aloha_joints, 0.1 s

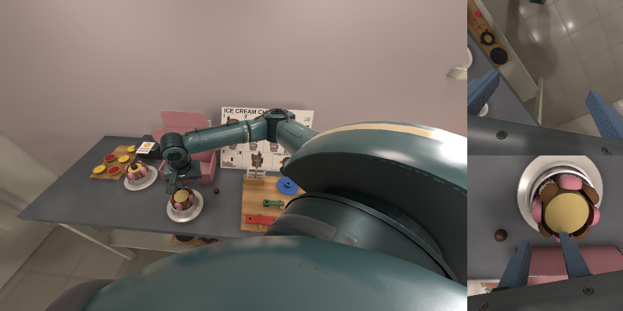R joints 65 40 -80 107 63 -90 100, 438 -164 101, 9 -6 -99, 57 82 0, 37. L joints 117 63 -82 128 121 -106 71, 300 230 386, 0 -1 -100, 0 100 -1, 110. Torso joints 468. Base. Head -43 45. Camera 89 -56 579, 52 -49 -70, -69 -73 0
[2.045, 1.093, -1.427, 2.240, 2.108, -1.853, 1.244, 1.00, 1.126, 0.705, -1.396, 1.870, 1.105, -1.575, 1.740, 0.33, 0.468, 0.000, 0.000, 0.000, -0.756, 0.780]

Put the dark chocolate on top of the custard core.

[2.045, 1.093, -1.428, 2.240, 2.108, -1.853, 1.245, 1.00, 1.105, 0.881, -1.433, 2.039, 1.017, -1.511, 1.552, 0.34, 0.468, 0.000, 0.000, 0.000, -0.755, 0.780]
